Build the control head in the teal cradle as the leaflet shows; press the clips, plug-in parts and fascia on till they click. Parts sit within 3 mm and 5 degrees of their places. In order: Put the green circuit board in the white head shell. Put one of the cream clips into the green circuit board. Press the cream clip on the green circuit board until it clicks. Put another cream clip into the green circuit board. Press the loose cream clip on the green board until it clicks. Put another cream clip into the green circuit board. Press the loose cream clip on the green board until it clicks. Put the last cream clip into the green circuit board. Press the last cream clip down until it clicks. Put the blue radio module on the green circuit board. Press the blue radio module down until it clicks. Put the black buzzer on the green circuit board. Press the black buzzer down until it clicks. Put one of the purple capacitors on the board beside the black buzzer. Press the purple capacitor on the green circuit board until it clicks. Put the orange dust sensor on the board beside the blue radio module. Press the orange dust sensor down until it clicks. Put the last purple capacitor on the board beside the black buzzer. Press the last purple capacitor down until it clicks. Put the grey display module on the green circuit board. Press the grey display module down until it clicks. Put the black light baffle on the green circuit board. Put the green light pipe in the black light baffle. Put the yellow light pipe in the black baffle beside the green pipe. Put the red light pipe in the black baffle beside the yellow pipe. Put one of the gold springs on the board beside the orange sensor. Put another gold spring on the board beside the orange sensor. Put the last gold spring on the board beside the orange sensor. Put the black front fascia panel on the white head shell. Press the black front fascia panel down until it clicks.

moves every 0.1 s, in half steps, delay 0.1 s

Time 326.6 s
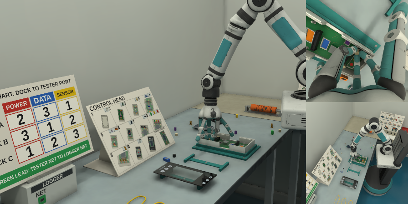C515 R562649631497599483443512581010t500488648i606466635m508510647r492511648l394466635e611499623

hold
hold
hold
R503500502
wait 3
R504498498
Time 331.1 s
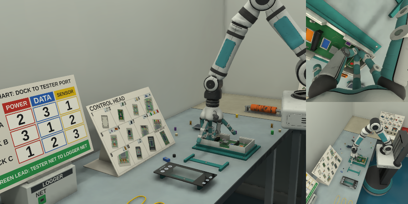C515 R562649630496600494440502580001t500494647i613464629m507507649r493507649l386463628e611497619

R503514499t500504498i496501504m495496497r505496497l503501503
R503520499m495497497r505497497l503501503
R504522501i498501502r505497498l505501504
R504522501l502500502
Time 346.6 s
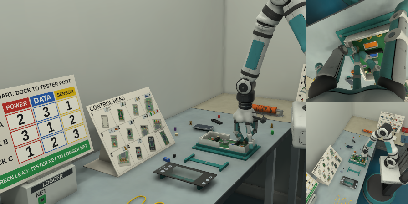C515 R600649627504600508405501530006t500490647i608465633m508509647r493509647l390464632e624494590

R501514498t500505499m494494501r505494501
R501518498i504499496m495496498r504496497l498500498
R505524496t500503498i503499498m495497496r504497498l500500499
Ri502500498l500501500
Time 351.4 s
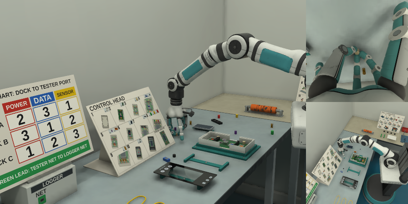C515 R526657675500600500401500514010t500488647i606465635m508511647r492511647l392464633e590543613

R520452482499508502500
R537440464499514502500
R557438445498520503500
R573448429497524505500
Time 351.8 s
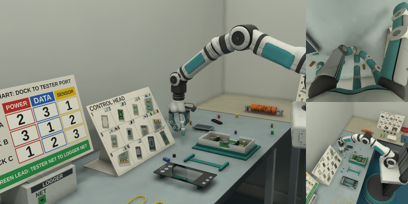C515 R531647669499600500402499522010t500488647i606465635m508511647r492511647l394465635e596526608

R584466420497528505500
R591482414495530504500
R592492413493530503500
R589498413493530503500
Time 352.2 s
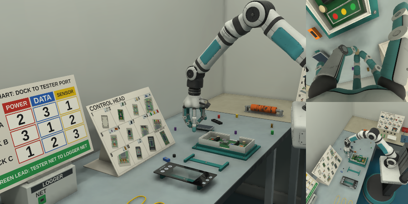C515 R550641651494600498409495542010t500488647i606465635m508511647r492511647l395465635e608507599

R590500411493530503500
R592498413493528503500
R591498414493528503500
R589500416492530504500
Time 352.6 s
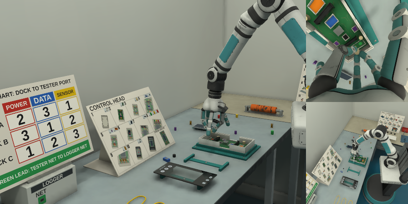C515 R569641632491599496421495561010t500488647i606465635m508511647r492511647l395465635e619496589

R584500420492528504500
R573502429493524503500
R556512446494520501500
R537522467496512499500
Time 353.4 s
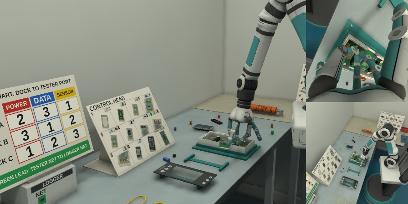C515 R589648612487599493439497579010t500488647i606465635m508511647r492511647l395465635e624492587

hold
hold
hold
R499500497
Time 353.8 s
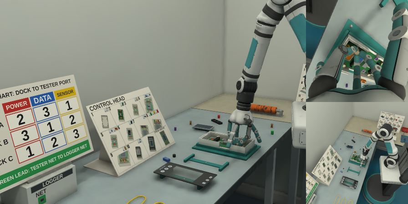C515 R589649612487599493439497579010t500488647i606465635m508511647r492511647l395465635e623493587

R499502494499500502500
R501504496
R501504498
R500506500
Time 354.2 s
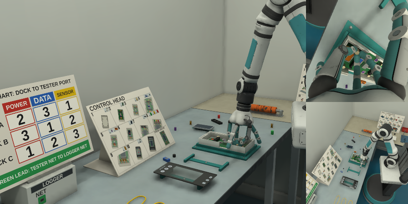C515 R589650612486599493439497579010t500488647i606465635m508511647r492511647l395465635e622493588

R500506500
R501506498
R501506498
R501506498
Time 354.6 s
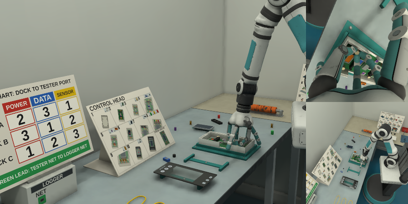C515 R589651611486599493439497579010t500488647i606465635m508511647r492511647l395465635e621494589

hold
hold
R502500501
hold
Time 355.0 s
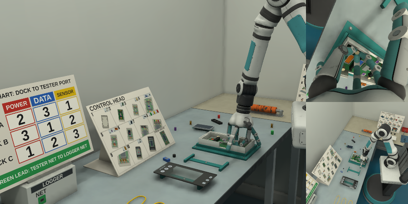C515 R589652611486599493439497579010t500488647i606465635m507511647r492511647l395465635e621495590

Rt500504498m500497499r501499499
Rt500503498m500498499
Rt500501500m500499500r500499500
R502502501t500499500m500501500r500501500
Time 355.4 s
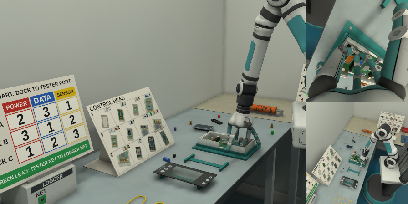C515 R589652612486599493439497579010t500487647i606465635m508511647r492510647l395465635e621495590

hold
Rt500499500m501501500r499502500
Rt500499500m501501500
Rt500497500m502503500r497505501
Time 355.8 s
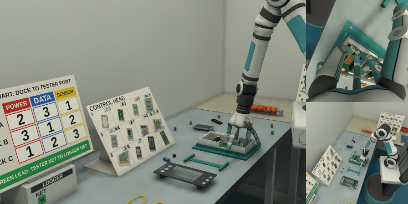C515 R589652612486599493439497579012t500486648i606465635m508512647r492510646l395465635e621495590

R502498501
Rm503503500r496506502
R502498501
R502496501m501500500r497506502
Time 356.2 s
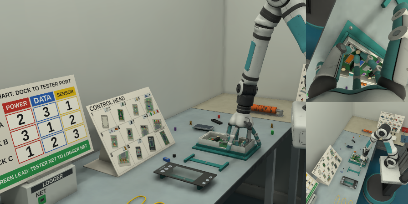C515 R589652612486599493439497579018t500483648i606465635m510515647r490512646l395465635e621495590

R502488501
R502482501
R503486499m499499500
Rr500501501
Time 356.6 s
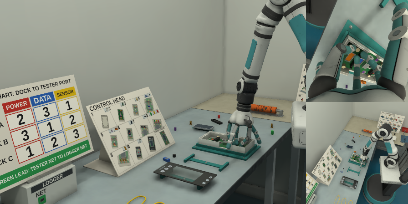C515 R589649612486599493439497579021t500483648i606465635m510515647r488517647l395465635e623493588

Ri503499497r502497500l497499497
Rt500500499i505499496l495499496
R500498500501500498500t500504499i507498495m499498500r502497499l493498495
R499498497502500494500t500506499m497495499r503495499
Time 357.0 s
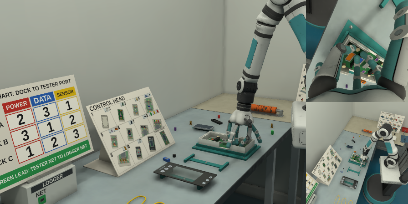C515 R589649612487599493439497579018t500484647i611464631m510514647r490514647l390464631e623493588

R498498496500502490500r504495499
R498498496501502488500t500505500m497495500r504495500
R498500499504502488500t500505500m497496500r503495500
R500506500t500505500m497496500r503495500
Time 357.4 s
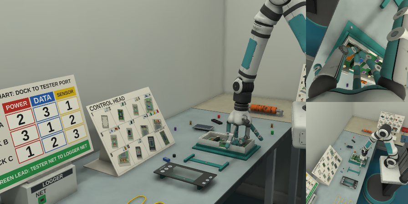C515 R589649611495600495440501580005t500491647i611464631m507509647r493509647l387463629e620493586

R500514500499500497500t500505500m495494502r505494501
R503518499t500501499r505495501
R504522498t500502498i500500499m497498497r504498497l501501501
Rt500505497i499500501m497500496r504498496l502501502
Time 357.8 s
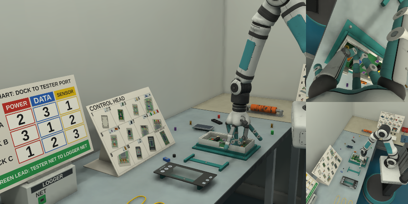C515 R588650612495600495440501580000t500491648i611464631m505502649r493504649l388464630e619494587

R507524493i499500501m497501497r505499496l503501503
Rr505498498l504501503
R505520496l502500502
R505516496t500504499i499500500m496498499
R504496498t500497500i500500499m500504500r501503499l499499499
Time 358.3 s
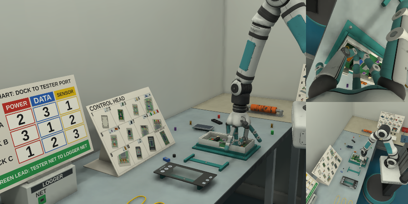C515 R588651612495600495440501580000t500493647i610464632m506505647r493506649l391465633e619495588

R499476497500500500500t500486500i502499498m507514500r492515501l498499498
R489464498t500476500i505499496m511519499r489518498l496499497
R475462495t500481500m511517500r488517500
R448478491501500498500t500486500m508511500r492510499
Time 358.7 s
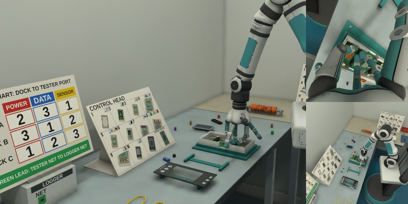C515 R587646611495600495440501580030t500477647i612463630m513518647r487519648l388463630e622491583

R420492486501498498500t500494500r496505499
R399498481501498498500
R385498479503498499500
R379500478503498499500
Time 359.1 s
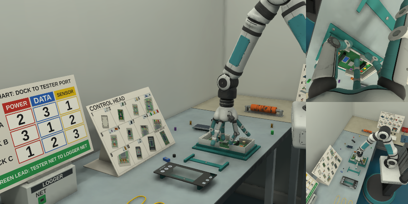C515 R568644608497600496439501580048t500468647i613464629m519526647r481526647l389464631e612495580

R379500478
R379498478501500498500
R379500478503498499500
R381510479503498499500
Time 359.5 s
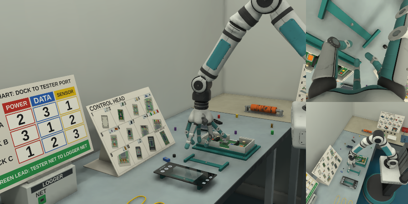C515 R540644603499600498439501579049t500468647i613464629m519526647r481526646l389464631e598503578

R385520479
R399530481502498501500
R418534485502498501500
R448526491
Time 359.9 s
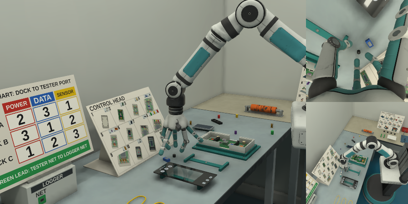C515 R516649598500600500438500578049t500468647i613464629m519526647r481526646l389464631e584517576

R475514495
R493506500
hold
R502498501500500500500
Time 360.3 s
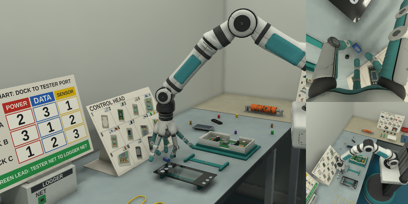C515 R510653597500600500438500578049t500468647i613464629m519526647r481526646l389464631e582520576

hold
hold
R502506501t500502500m498498500r501499500
R501512503500502500500t500506500m497495500r503496500
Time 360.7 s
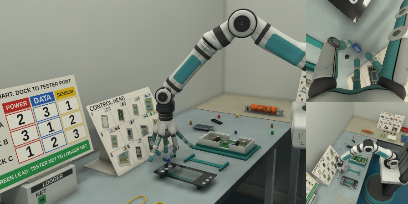C515 R510653597500600500438500578048t500468647i613464629m519526647r481526646l389464631e581520576

R501518503m497495500
R502520501t500506500m497495500r503496500
R502514501t500506500m496495500r503496500
R502506501t500505500m496495500r503496500
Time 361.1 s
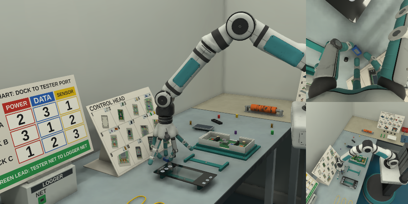C515 R510657597501600500438500579036t500475647i613464629m515521647r484522647l389464631e580523577

Rt500506500m496495500r503496500
Rt500506500m496495499r503496500
Rt500503498i499500501m498497498r502498499l499500499
Ri498500502l501500500
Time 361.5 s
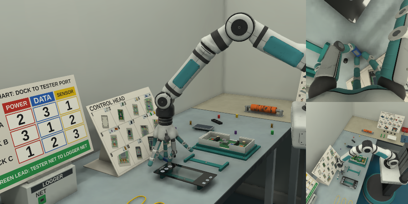C515 R510657598500600500438500579028t500479648i613464629m513517648r486519648l389464631e580523577

Ri497501503l501500501
Ri497501503l501500501
hold
R502490501
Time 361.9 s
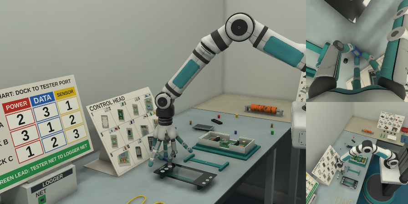C515 R510657598500600500438500579029t500478646i610464632m513517647r486519647l391464633e580523577

R505480503500502500500
R519462515501510498500
R533444533501522498500
R559432555502536497500
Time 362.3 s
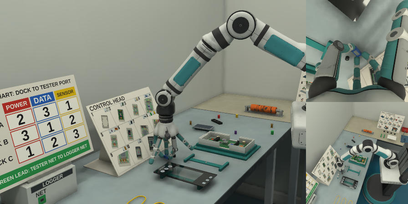C515 R512652600501600501443500582029t500478646i609465632m513517647r486519647l391464633e584517577

R583430569505548496500
R602444575505554496500
R614462571505558496500
R622480562506560495500
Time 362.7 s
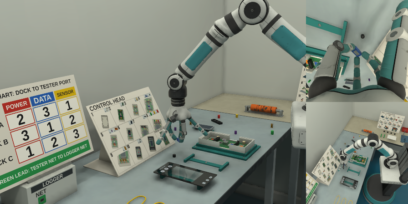C515 R531639615504600503476498597029t500478646i609465632m513517647r486519647l391464633e598505582

R626492550508560496500
R630500536509560497500t500502499i499500501m497499499
R633506526509558497500
R629518514509556497500
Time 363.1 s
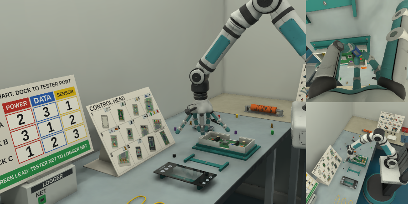C515 R559638625507600506522493597029t500478646i609465633m513517647r486519647l391464633e611497584

R618530506509552497500
R590538499507542497500
R563540497504528498500
R534530497504514498500
